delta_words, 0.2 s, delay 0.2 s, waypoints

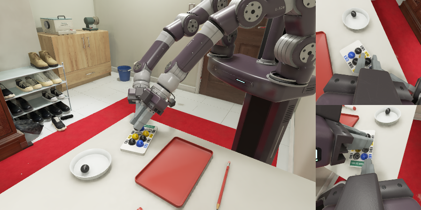R -62 385 616, -1 64 -77, -100 0 2, 0. L -63 359 548, -58 74 -34, -49 1 87, 22. Camera 1193, 1 46 89, 100 -3 0

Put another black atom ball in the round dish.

R right 1 down 3 tipaway 1 L left 52 up 15 near 53 cw 1 close 3
